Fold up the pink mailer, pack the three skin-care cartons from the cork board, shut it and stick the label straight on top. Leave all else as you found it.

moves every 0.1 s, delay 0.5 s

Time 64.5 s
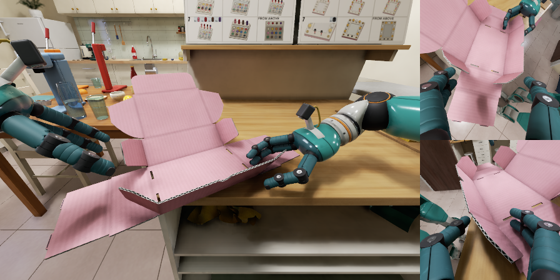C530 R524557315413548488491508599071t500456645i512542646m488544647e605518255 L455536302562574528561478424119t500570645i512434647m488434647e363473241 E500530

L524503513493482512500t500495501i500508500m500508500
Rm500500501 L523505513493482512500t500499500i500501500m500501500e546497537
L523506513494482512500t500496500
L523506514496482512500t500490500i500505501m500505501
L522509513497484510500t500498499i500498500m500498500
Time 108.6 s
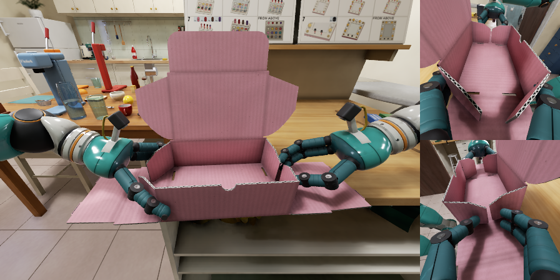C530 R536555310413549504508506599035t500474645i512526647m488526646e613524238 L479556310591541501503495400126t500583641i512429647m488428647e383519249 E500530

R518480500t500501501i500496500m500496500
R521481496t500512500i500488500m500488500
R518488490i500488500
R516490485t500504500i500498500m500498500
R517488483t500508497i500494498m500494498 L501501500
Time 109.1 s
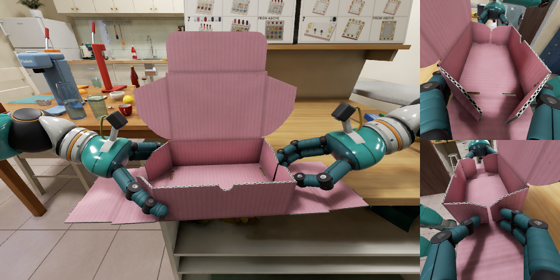C530 R534555310413549504508506599034t500475645i512526647m488526646e612524239 L478556310591541501503496400126t500583641i512429647m488429647e383519249 E500530

R518487482499502501500t500504500i500496500m500497500 L501500500499501500500
R518487482497506501500t500508497i500493498m500494498 L500500500
R518488481490515504500t500514494i500488496m500489496 L500501500500502500500
R517488480484525507500t500499501i500499501m500499501 L499501500500502500500
R518491478481529510500t500502500i500498500m500498500 L499501500499502500500
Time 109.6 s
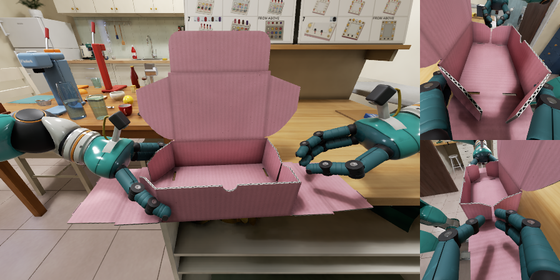C530 R542547308413549505509506599016t500483646i512516647m488516647e619519234 L479556310591541501503496400126t500583641i512429647m488429647e384519249 E500530

R518494478482529513500t500492504i500505503m500504503 L498501500499502500500
R517502479482528516500 L499501500500502500500
R515510480482526519500t500496502i500503501 L499501501
R513518482482525522500 L499501501499501501500
R510523484483523524500 L499502500
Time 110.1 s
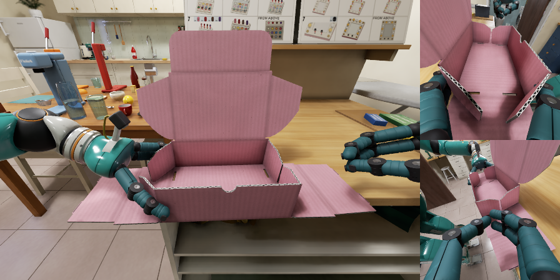C530 R552541298413546514524517596000t500494642i512508644m488509644e628512216 L479556310591540499501496400126t500583641i512430647m488429647e384519250 E500530

R508526487484521526500
R506528489485519529500 L500502500
R504528492486516531500
R502529496486513532500
R500530501487510534500
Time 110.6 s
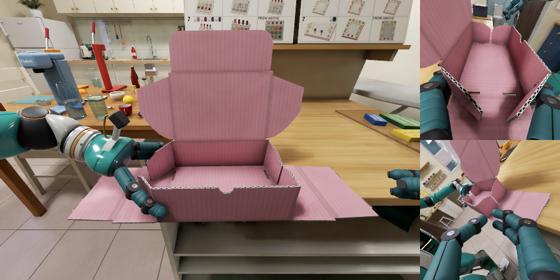C530 R561542286418530548555562556008t500487646i512511647m488512647e628512187 L479556310591541496498495400126t500583641i512430647m488429647e385519251 E500530

R498528505489508532500 Lt500475509m500526505
R497522506494504520500
R498516505498501507500
R499508503
R500503501
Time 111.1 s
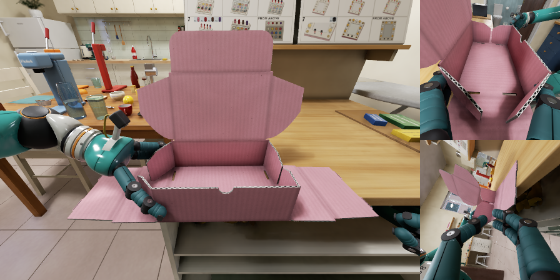C530 R565556282428504569523596518008t500487646i512512647m488512647e609529171 L478556310591541496498495400126t500584641i512430647m488429647e385519251 E500530

hold
hold
R499486500
R499472500499499498500
R498461502494494488500
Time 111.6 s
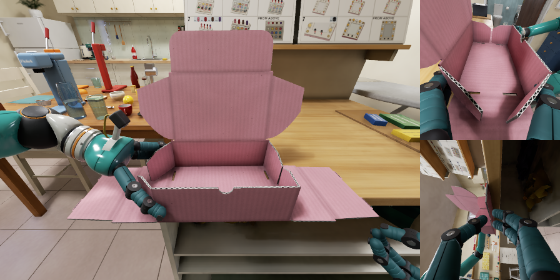C530 R565566284434489574492599508008t500487646i512512647m488512647e598539174 L478556310591541496498496400126t500584640i512430647m488430647e385519251 E500530

R495458506489487479500e563448515
R485465518487480475500e566446547
R478478530487477477500e553453576
R476489535488476481500e532468586
R478495534489476484500e508488582
R476503532490476487500e491503579
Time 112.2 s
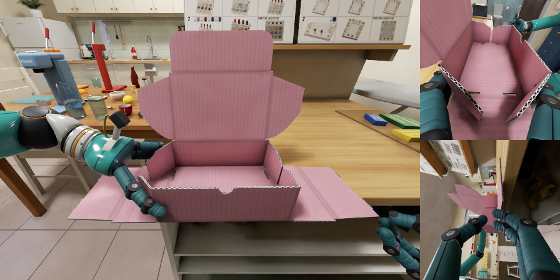C530 R564556284431497572500600504008t500487646i512512647m488512647e607532172 L479556310591541496498496400126t500584640i512430647m488430647e385519251 E500530

R471509531491476490500e480509578 Li500519505
R471513525494482494500e477510561 Lt500478509i500514504m500520505
R477512517 Lt500481508i500511503m500517504
R481509509500499499500 Lt500483508i500508503m500513504
R481507503 Lt500484507i500507502m500510503
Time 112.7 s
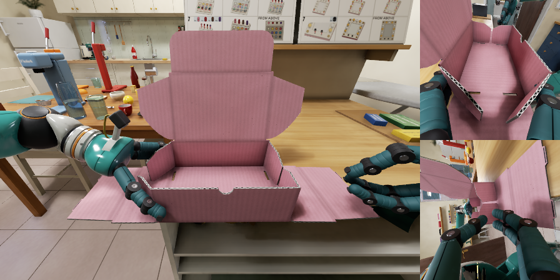C530 R553547297415540534539592492008t500487646i512512647m488512647e629513208 L479556310591541496498496400126t500584640i512430647m488430647e385519251 E500530

R482503501 Lt500485507i500506503m500509503
R484501500500500500500 Lt500483507i500510503m500512503
R486500500 Lt500481508i500512504m500515504
R487500500 Lt500479508i500515504m500516504
R487501499t500495502 Lm500517505
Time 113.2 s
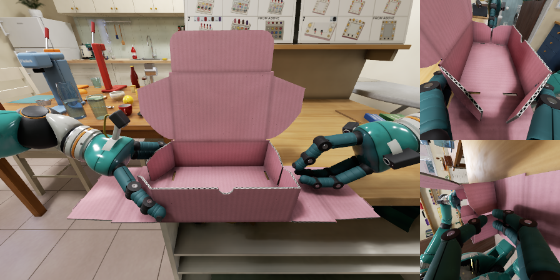C530 R540552308414550509550587495008t500487646i512512647m488512647e619518235 L478556310591541496498496400126t500585640i512430647m488429647e385519251 E500530

R488501499t500492503
R491500499t500492503
Rt500491504
Rt500490504
Rt500490504
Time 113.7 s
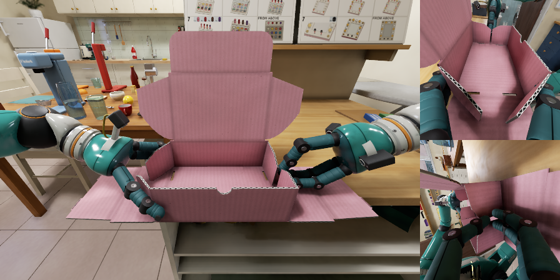C530 R532553308414550509550586495002t500493643i512512647m488512647e617519237 L478556310591541496497495400126t500584640i512428647m488428647e384519251 E500530

Rt500490504m500501501
Rt500490503
Rt500490503
Rm500502501
Rt500491503
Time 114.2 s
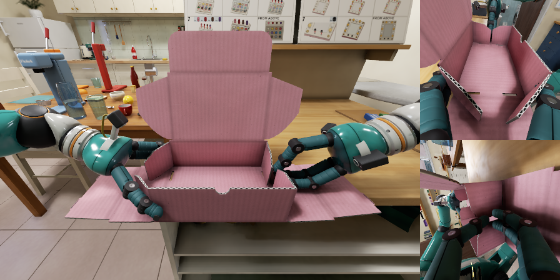C530 R531553308414551509551586495004t500490644i512512647m488511646e616519238 L477556310591541496497495400126t500584640i512429647m488429647e384518251 E500530

hold
Lt500476510i500515505m500519505
R497500499t500492502m500502502 Lt500470510i500520505m500524505
R499500499 Lm500525505
R503499499m500502502 Lt500469510i500521505
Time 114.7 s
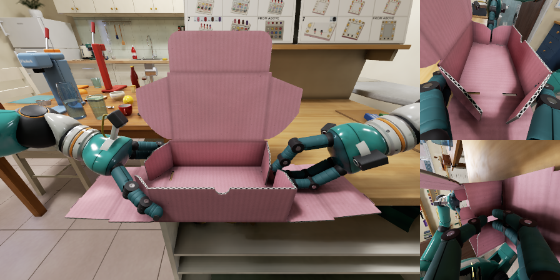C530 R531553308414551509551586495008t500487645i512512647m488511646e616519238 L477556310591541496497495400126t500584640i512429647m488429647e384518251 E500530

R508497499t500494502 Lt500470510
R518489499m500499499
R528482498t500499500
R531483488501504501500t500505498
R530488475503509502500t500507498
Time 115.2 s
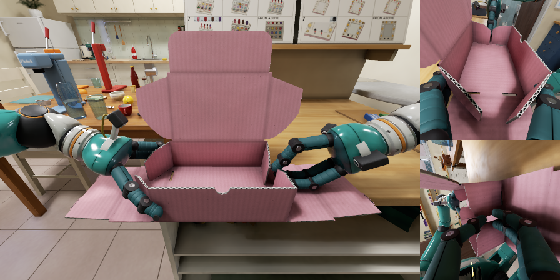C530 R531553308414551509550586495010t500485646i512512647m488513647e617519238 L477556310591541495497495400126t500584641i512430647m488429647e384518251 E500530

R528493468506515505500e525485439
R526495468508519508500e519489429
R525497468508521510500
R524509468509523514500
R525525469512525519500e462542411
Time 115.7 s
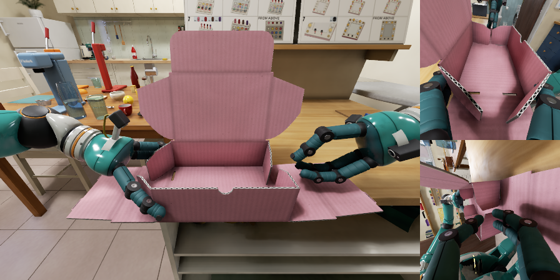C530 R541547306414550511550587494014t500481647i512512647m488512647e623515232 L478556310591541496497495400126t500584641i512430647m488429647e385519251 E500530

R524539473513524522500e442552423
R518546482514521524500e431556451
R511547490514517525500e432552480
R504542498510511517500e452538502
R499532506505505508500e473524514
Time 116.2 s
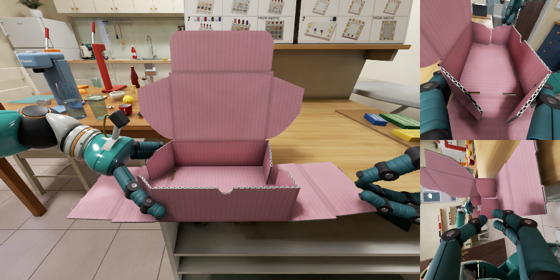C530 R555546289418533546533594492009t500486646i512512647m488512647e628513193 L478556310591541496498495400126t500584641i512430647m488429647e385519251 E500530

R498520506e489512512
R499507503500500501500e497504506
hold
hold
R499499511
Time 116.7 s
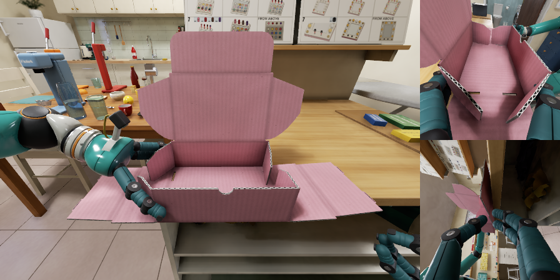C530 R565567282435488576493599510009t500487646i512512647m488512647e597539172 L478556310591541496498495400126t500584641i512430647m488429647e385519251 E500530

R497499522
R496498526500499499500
R497497524
R499489515498499499500
R500481505497498497500
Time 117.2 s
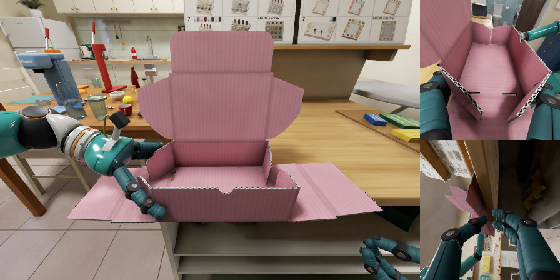C530 R564572283437486576491599511009t500487646i512512647m488512647e594542175 L478556310591541496498495400126t500584641i512430647m488429647e385519251 E500530

R499476500495496495500
R497474501494494494500
R495473503493491493500 Lt500471510m500526506
R491473505492488491500
R488473509491485489500e550454537
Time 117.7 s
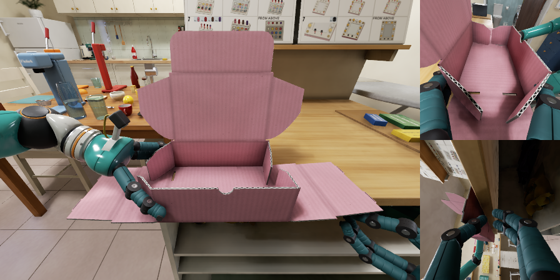C530 R563569294436487575491599510009t500487646i512512647m488512647e596544183 L478556310591541496498495400126t500584641i512430647m488429647e385519251 E500530

R485475511490482488500
R483478512491480487500
R481481513493481487500t500500499
R480483514495482488500
R479487514495483489500t500499500
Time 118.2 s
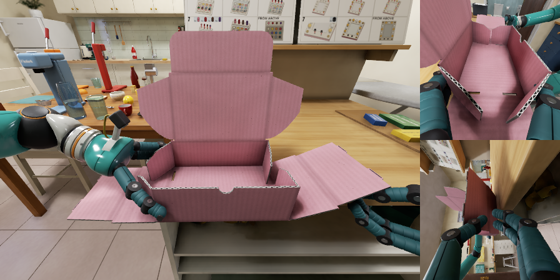C530 R560556295425504566504600498008t500487646i512512647m488512647e615530187 L478556310591541496498495400126t500584641i512430647m488429647e385519251 E500530

R480491512496485490500
R481493511498487492500t500498501
R481495508499491495500t500497501
R481497505500495498500
R484498503500497499500t500497502
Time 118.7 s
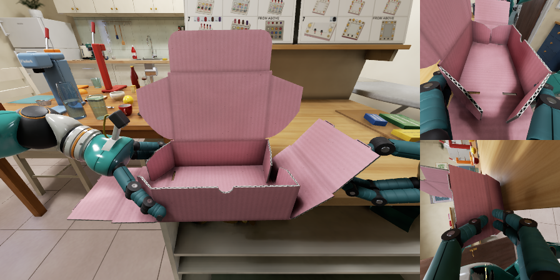C530 R550545301412531535529595489007t500488645i512512647m488512647e631507215 L478556310591541496498495400126t500584641i512430647m488429647e384519251 E500530

R487499502500498500500
R492500502
hold
hold
hold
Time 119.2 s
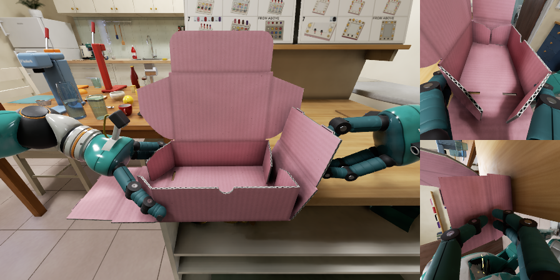C530 R540542305411542516542591493007t500488645i512512647m488512647e628502232 L478556310591541496498495400126t500584641i512430647m488429647e384519251 E500530

R495501500503498505500t500490500i500508500m500508500
R490502500506496507500t500487500i500509500m500509500
R489503499505497501500t500487500
R492501500502499490500t500490500
R492500500500499481500t500492500
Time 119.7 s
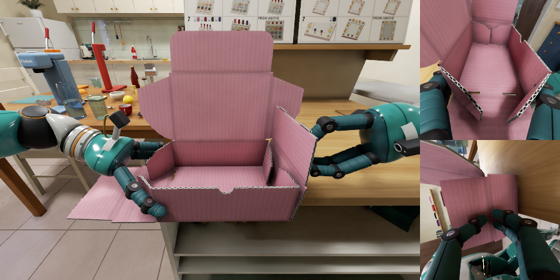C530 R536542305410542514542591493009t500486646i512512647m488512647e627503235 L478556310591541496498495400126t500584641i512430647m488429647e384519251 E500530

R492500500500500475500
R492500500501500472500
R493501500501500472500t500497501 Lt500479508i500515504m500520504
R496501501500501482500t500499502 L504502500t500493503i500505502m500507502
R498501501500501491500t500501502 L507502500t500501500i500499500m500499500
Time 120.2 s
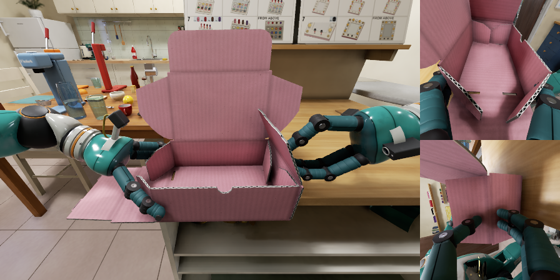C530 R532543305412545513546589501027t500476645i512520647m488521647e625505236 L478556310591541496498495400126t500584641i512430647m488429647e384519251 E500530

R497502500500500485500t500502501 Lt500501499i500498500m500497499
R494503500500500476500t500503501 L506501499t500502499i500497500m500496499
R495501502501501480500t500503500 L503500500t500502498i500497499m500496498
Rt500503500 L502499500500500499500t500506495i500488493m500487492
Rt500503500 L502499500t500504496i500486491
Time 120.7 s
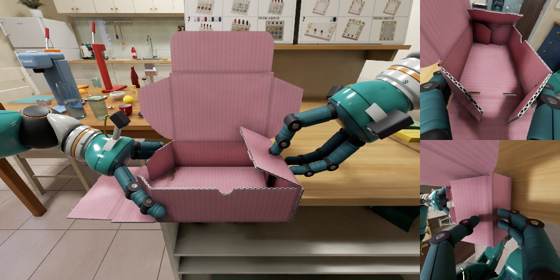C530 R530544305436576513576565501032t500472645i512521647m488521647e624488250 L479556310591541496498495400126t500585640i512429647m488429647e385519251 E500530

R502502500 Lt500501499
Rt500504499 Lt500497502i500495497
hold
Rt500504499 Lt500496503i500502501
Rt500504499 L500499500
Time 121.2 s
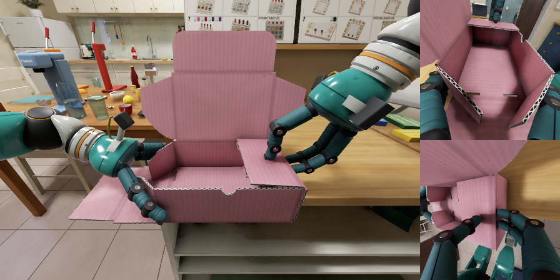C530 R528544305456589514590544502029t500475646i512521647m488522647e618484259 L480557310591541496498495400126t500591636i512420643m488420643e386519251 E500530

Lt500497502i500503502m500501501
Rt500504499m500499500 L500500500t500494503i500505503m500504502
Lt500493504i500507504m500505503
Rt500505499 Lt500495503i500505503m500504502
Rt500504499m500498499 Lt500497502i500504502
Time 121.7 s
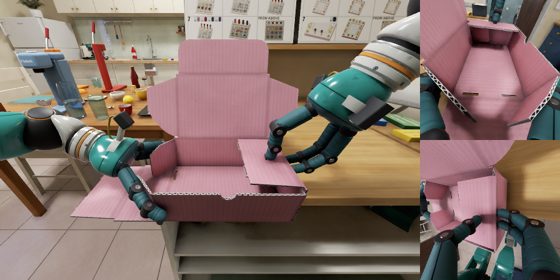C530 R528544305456589514590544501028t500476646i512521647m488522647e618484259 L480556310591541496498495400126t500590636i512412638m488413638e386519251 E500530

Li500502501
R501502500499500499500t500503499 Lt500499500i500501501m500499500
R499504500499500490500 Lt500501500
R496506500500500479500 Lm500498499
R494508500501500473500e462491537 Li500501500
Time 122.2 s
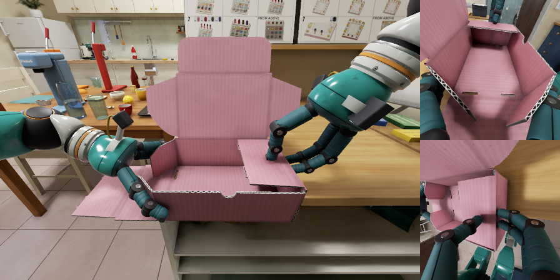C530 R529544305456589514590544501026t500478646i512521647m488522647e618484259 L480556310591541496498495400126t500586638i512416640m488417641e385519251 E500530

R495510500501501472500 Lt500499500
R497513500501501479500t500500499
R498516500500500488500t500499500 Lm500499500
R500518500500500495500t500498501
R500519500t500499501i500498499 Lt500499501i500501501
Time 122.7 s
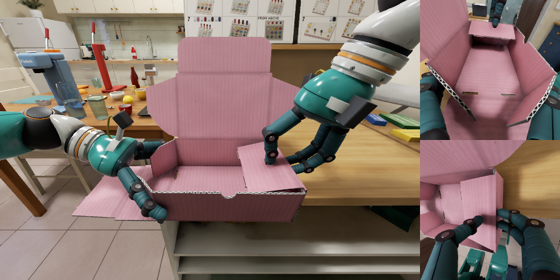C530 R528546305474596513597526502024t500480645i512521647m488521646e613483265 L480556310591541496498495400126t500588638i512415640m488416641e385519251 E500530

R501516500t500510497i500490497m500491498 Lm500501500
R503510500t500521491i500482494m500484495
R504505500t500525488i500479492m500480492
R503501500t500520490m500483493
R504500500t500521490i500481493m500482493 Li500501500m500499500
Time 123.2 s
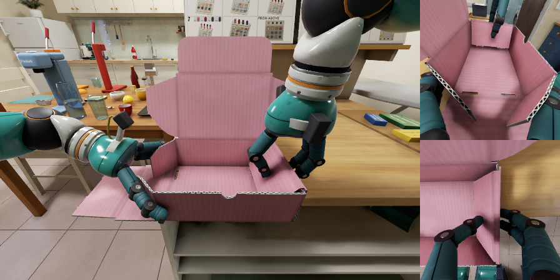C530 R527552305499599514600500502025t500480644i512522647m488521646e598483276 L480556309591541496498495400126t500587637i512416640m488415640e385519251 E500530

R503498500t500519491
R502496500500500500500t500515493i500484495m500485495
R501497500t500516493 Lt500499500
Rt500517492
Rt500518491i500484494m500485494
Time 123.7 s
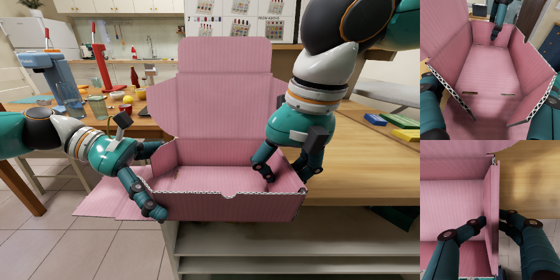C530 R528555305500599514600500501010t500488642i512515644m488514644e599485276 L480556310591541496498495400126t500587638i512415640m488416640e385519251 E500530

Rt500519490i500483493m500484493 Lt500501500
Lt500500501i500501501m500501500
Lt500499501
hold
Rt500516491i500485494m500486494
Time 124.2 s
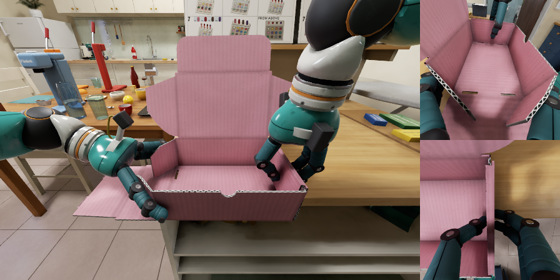C530 R529554305500599514600500501004t500491642i512512645m488511645e600484275 L480556310591541496498495400126t500587638i512416640m488415640e385519251 E500530

Rt500507497i500494498m500494498 Lt500499500
Rt500499500i500501500m500501500
Rt500498500i500502500m500502500
Rt500497500i500503500m500503500
Rt500497500i500504500m500504500 Lm500499500
Rt500491501i500507500m500507500
Rt500491502i500507501m500507501
Rt500492502m500506501
Rt500495502m500504501
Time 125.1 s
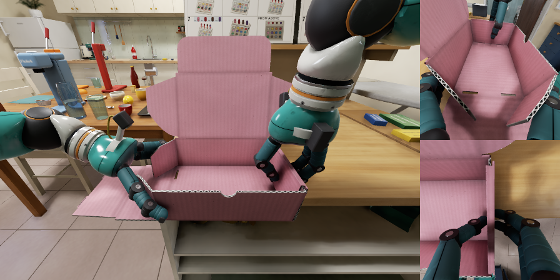C530 R529554305500599514600500501009t500488643i512514646m488513645e600484275 L480556310591541496498495400126t500587638i512416640m488416640e385519251 E500530

R500499500t500497501i500502500
R500490500
R500479500i500501500
R500468500
R500463500499500501500
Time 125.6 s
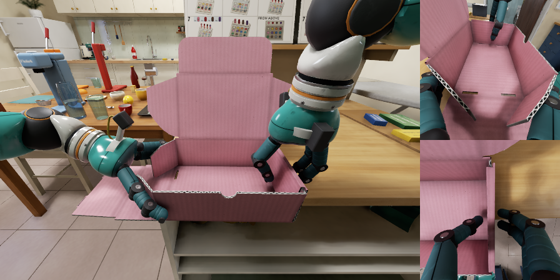C530 R529554305500599514600500501025t500479644i512521646m488520646e600484275 L480556310591541496498495400126t500587638i512416640m488415640e385519251 E500530

R494468502494499511500
R488480504489499524500
R489494504491499521500
R493503503496500510500
R496508501
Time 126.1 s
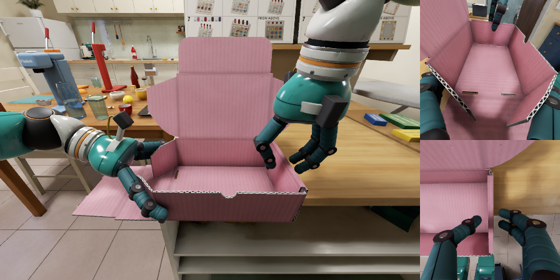C530 R529544305500599514600500502029t500476645i512523646m488522646e600480275 L480556310591541496498495400126t500587638i512416640m488415640e385519251 E500530

R499510500
R500510499
R500509500 Li500500501
R500506500
R500505500m500502501 Li500501500
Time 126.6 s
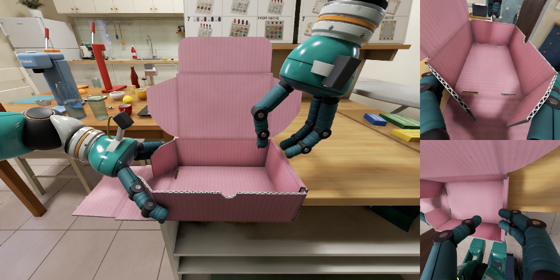C530 R524538307474597503597526501029t500476645i512523646m488522646e606479271 L480556309591541496498495400126t500587638i512416640m488415640e385519251 E500530

Ri500502501m500503502
Rm500504502
Ri500503501m500505502
Ri500504502m500506503 Lt500501500i500498499m500499499
R500506500m500507503 Li500497499m500498499
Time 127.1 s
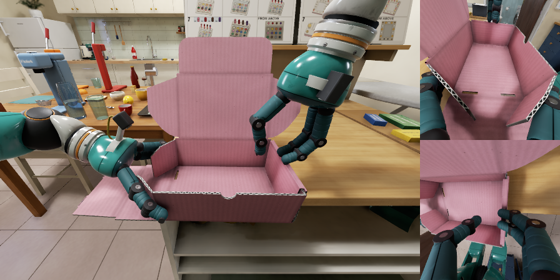C530 R524541307475597503597525501028t500476645i512521646m488520645e606481271 L480557310591541496498495400126t500587638i512414640m488415640e385519251 E500530

R500509500
R500511500i500505502m500508503 Lm500499499
hold
Ri500506502m500509503
Rm500510503
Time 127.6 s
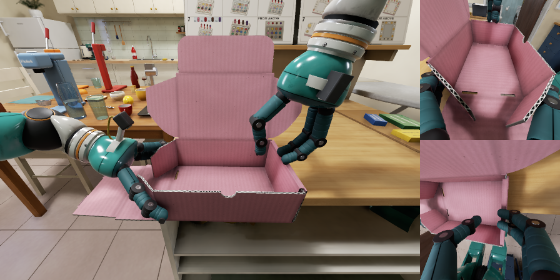C530 R524541307475597503597525501027t500476645i512521646m488520646e606481272 L480557309591541496498495400126t500587638i512415640m488415640e385519251 E500530

R500509500500499501500t500501500i500504502m500508503
R500501500502497500500t500505500i500497501m500499502 L492498501500500501500
R498489500504493499500m500498501 L480495500500499503500
R487482502506489498500t500505500i500495500m500496501 L471493499499498504500
R472482505508487496500t500505500i500494500m500494500 L469494498499497504500e480483490
R468499506508485495500t500504499i500496499m500496499 L469495497499497504500e482483489
